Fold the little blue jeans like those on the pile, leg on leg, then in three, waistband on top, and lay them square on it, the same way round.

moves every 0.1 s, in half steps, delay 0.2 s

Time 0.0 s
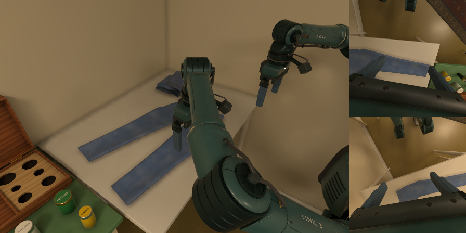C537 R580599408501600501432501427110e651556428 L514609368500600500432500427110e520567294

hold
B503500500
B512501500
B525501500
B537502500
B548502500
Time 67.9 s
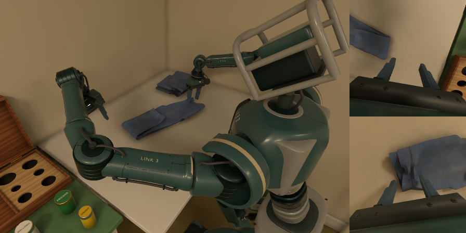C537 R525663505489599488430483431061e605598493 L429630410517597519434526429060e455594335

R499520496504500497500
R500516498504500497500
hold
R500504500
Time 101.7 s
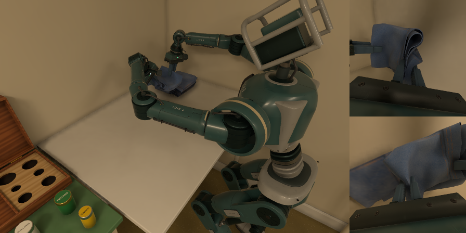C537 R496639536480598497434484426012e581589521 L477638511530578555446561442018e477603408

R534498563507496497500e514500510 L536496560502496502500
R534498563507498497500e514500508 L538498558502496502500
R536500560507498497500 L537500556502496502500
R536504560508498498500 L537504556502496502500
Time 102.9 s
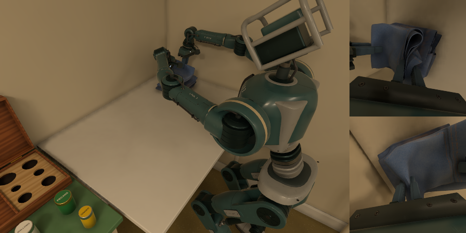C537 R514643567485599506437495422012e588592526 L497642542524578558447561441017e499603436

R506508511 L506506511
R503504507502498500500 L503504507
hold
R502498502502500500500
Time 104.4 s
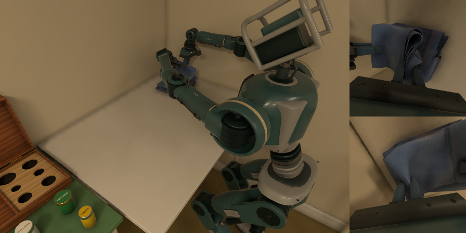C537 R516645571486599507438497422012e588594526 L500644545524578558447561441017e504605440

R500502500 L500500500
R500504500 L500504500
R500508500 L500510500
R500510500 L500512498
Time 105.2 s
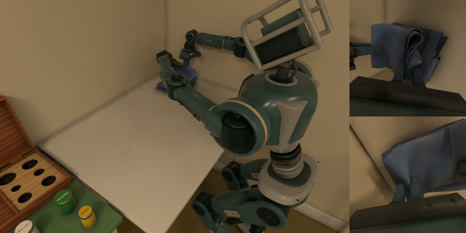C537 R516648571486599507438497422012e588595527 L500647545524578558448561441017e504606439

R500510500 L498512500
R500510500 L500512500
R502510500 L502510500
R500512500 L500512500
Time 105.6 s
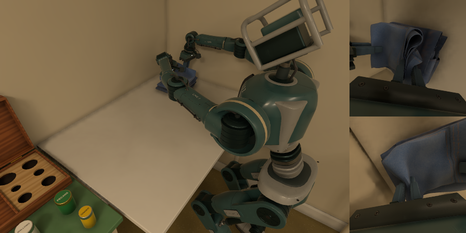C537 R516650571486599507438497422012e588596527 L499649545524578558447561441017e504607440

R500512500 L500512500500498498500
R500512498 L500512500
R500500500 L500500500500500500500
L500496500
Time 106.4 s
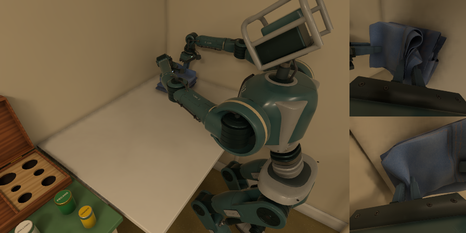C537 R517652571486599507438497422012e589597527 L499651545524578558448561441017e504608440

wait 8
L497502496498500500510
L497502494498500500516
L495500493
L495500493502500500508
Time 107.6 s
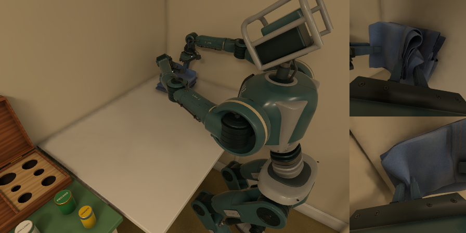C537 R516652571486599507438497422012e589597527 L499652544524578558447560440031e504608439

L494500491
L494500491500500498506
L495500493
L495500493
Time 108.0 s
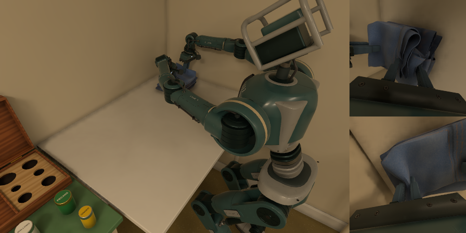C537 R516652571486599507438497422012e589597527 L498652542524578558448561440046e501609437

L495500493
L495500493
L494500489
L489502484
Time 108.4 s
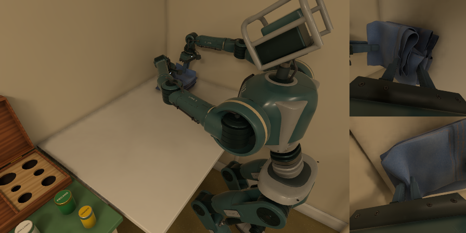C537 R516652571486599507438497422012e589597527 L497651541524578558448561440048e499609436

L484502481
L486502478
L486502478
L484502479
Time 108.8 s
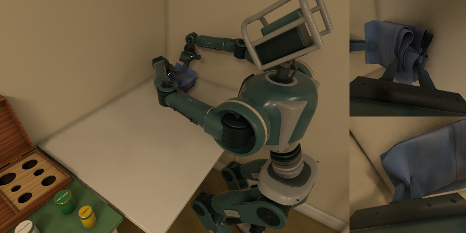C537 R516652571486599507438497422012e589597527 L495652538524578558448561440048e495609432

L486502480
L486502480
L486500478
L486500478
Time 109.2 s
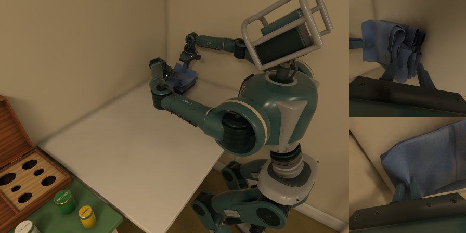C537 R516652571486599507438497422012e589597527 L491652533524578558448561440048e489609426

L486500480
L486500482
L491500487
L495500493
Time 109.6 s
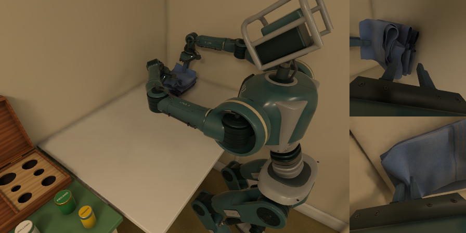C537 R516652571486599507438497422012e589597527 L489652529524578558448561440048e486609423

L497500496
hold
hold
hold
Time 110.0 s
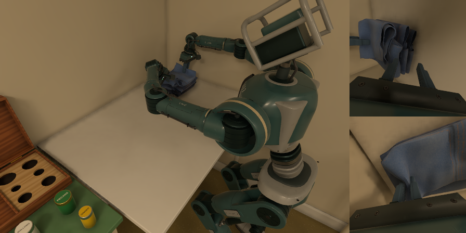C537 R516652571486599507438497422012e589597527 L487652527524578558448561440048e484609421

hold
hold
L500502502
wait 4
R500500502502502498510
R503498504506504497518
R503496504509504494500
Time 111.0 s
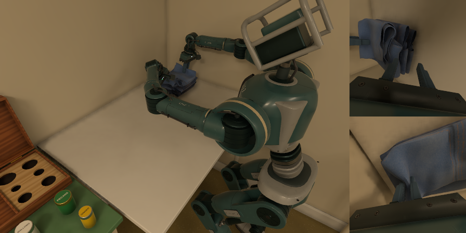C537 R516652571486599507438497422012e589597527 L487652528524578558448561440048e485610421

R503496504511504494517
R503496504511504494500
R505496505509504494515
R505496505509506494500
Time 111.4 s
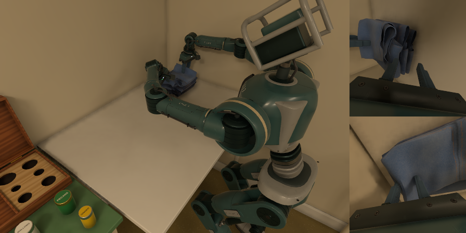C537 R517651572489599513436503424039e588596527 L488652528524578558448561440048e485610421

R503496504509506494512
R503496506511504494500
R503496506509504494500
hold
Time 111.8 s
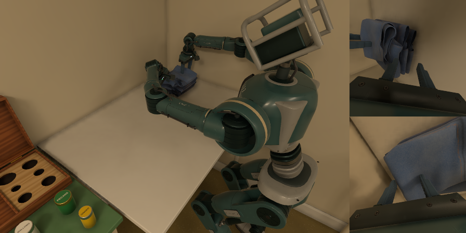C537 R518650573495598521433512427062e588594526 L487652528524578558448561440048e485610421

R500500500502502498500
R500500500
hold
hold
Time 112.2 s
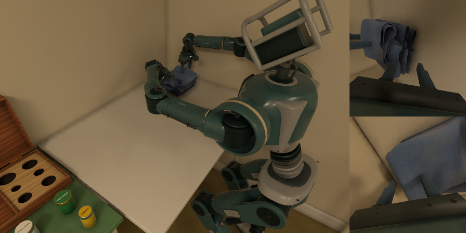C537 R518650573497597525432516429062e587594526 L487652528524578558448561440048e485610421

R500496500 L500498498
R500490498 L499494494
R499480496 L495486487
R499470496 L490480481
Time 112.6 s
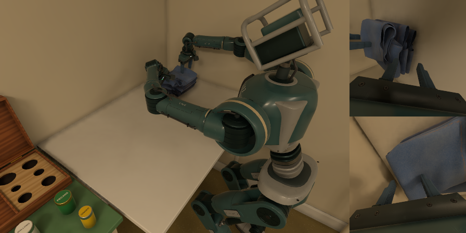C537 R518649573498597525432517429062e587593526 L487651527524578558448561440048e484609421

R499458494 L487474476
R496450491 L486470470
R495448483498498500500 L486468468498500502500
R494450477496498501500 L483468467496498503500
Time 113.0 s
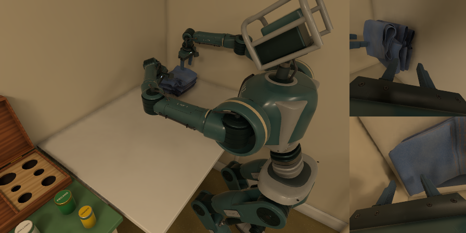C537 R518641572498597525432516429062e587590525 L485646522524578558448561440048e481607416

R490452471494498501500 L482470469494500503500
R488452468493498503500 L482472469494500503500
R487454462493498503500 L482474469494500503500
R486456460494498501500 L482474469494500503500
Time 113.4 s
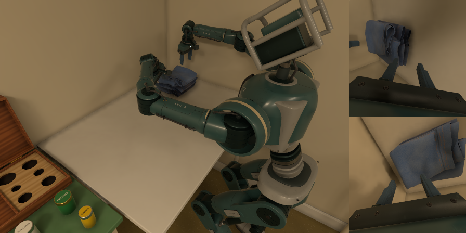C537 R516630566496598521433513427062e586585523 L482640515522580556447558438048e478603410

R484458458494498501500 L484476470494500503500
R484462460494498501500 L485478472494500503500
R489470463496498501500 L488482478494500503500
R490476471496498501500 L489486484496500503500
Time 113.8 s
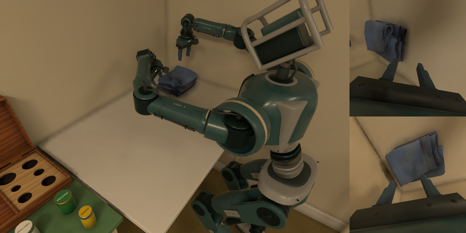C537 R513622558494598517434509426062e585581521 L478635509520582553446554436048e476599406

R494484481 L492490489
R496490489 L495496493
hold
hold
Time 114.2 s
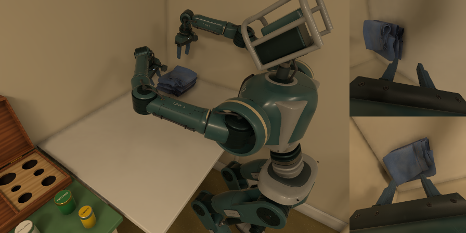C537 R512618553494599515434507425062e584579520 L476633507519584552445553435048e476598405

R500500500
L500500500
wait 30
R499500496498500500507 L501498494498500500509
R498498488498500500514 L499496486496500501518
R497496476 L497494472496500503500
R497494464500500500507 L496490460494500503514
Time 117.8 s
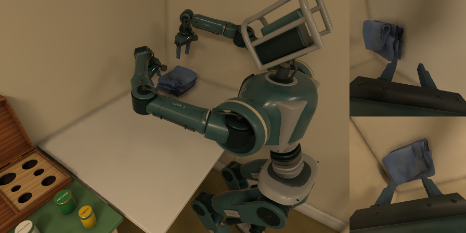C537 R511618552494599514434507425071e584579519 L476632506519584551445552435056e475598404

R496492450500502498500 L495486444490502502500
R497490442498502498507 L495482432488504502509
R495488434498502498500 L493482422487502505500e488480447
R495488432498502498507 L495480420487502505509e490476447
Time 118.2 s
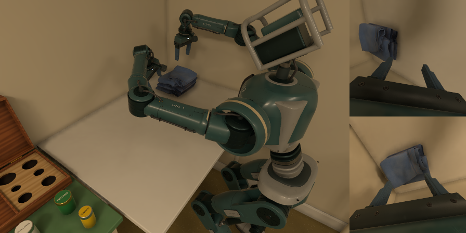C537 R510616542495599514434507426090e586576520 L475630494518587545443547432083e473595396

R495488430 L495482420486502503500e492480449
R495488430498500498507 L493482420486504503509e494486448
R494490428497502496500 L493482420487504505500e496486448
R493488430497502496506 L495480420487502505510
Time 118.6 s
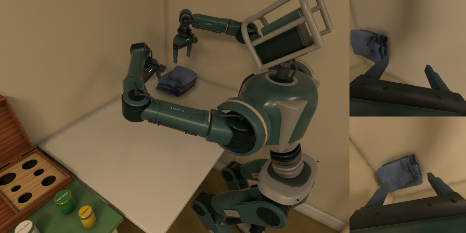C537 R510614528496599513433507426104e586573518 L474626477516592536441538429101e471591384

R493488432 L493480422486502503500
R496490438498500498500 L494482426486502503500
R496492446e491486483 L494484438488502502500
R496494458498502498500e493486485 L497488452492502502500
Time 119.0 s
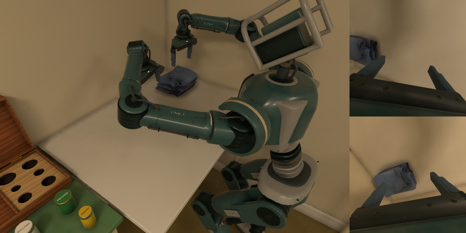C537 R508611514497599512432507427110e584571515 L473622461513595528438530427110e471589373

R497496472 L498492468494502501500
R499498482 L498494480
hold
L500500498
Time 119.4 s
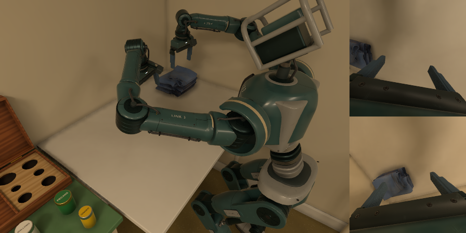C537 R508610507498599511432507427110e583569513 L472620454513596523437526427110e471588369

hold
hold
hold
hold
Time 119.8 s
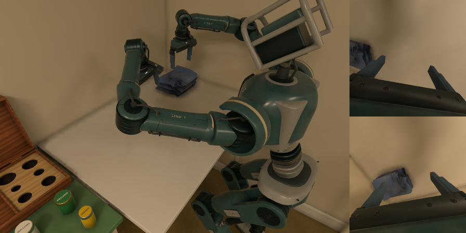C537 R508610507498599511432507427110e583569513 L472620453513596523437526427110e471588369

hold
hold
hold
hold
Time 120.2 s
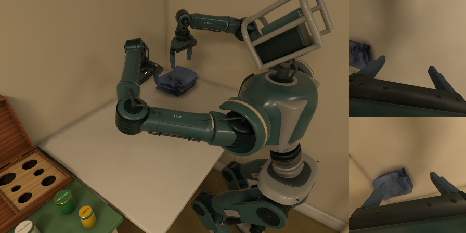C537 R508610507498599511432507427110e583569513 L472620453513596523437526427110e471588369

done
